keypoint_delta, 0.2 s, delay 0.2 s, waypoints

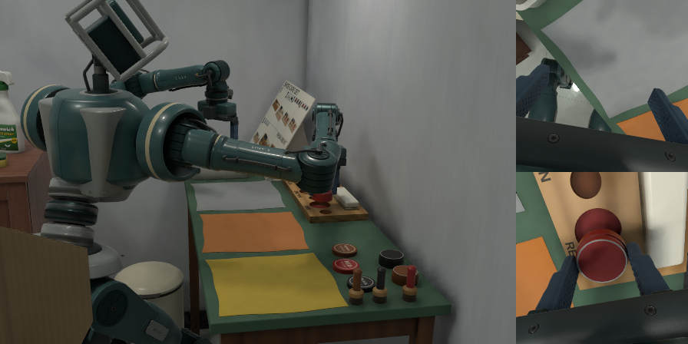R 181 516 1537, 0 100 0, 98 0 18, 55. L -116 429 1710, 0 100 0, 82 0 -57, 110. Base. Camera 584, 0 29 96, 100 -1 0

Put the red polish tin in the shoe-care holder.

R497508515505501502494501500 L500500500 B500500500
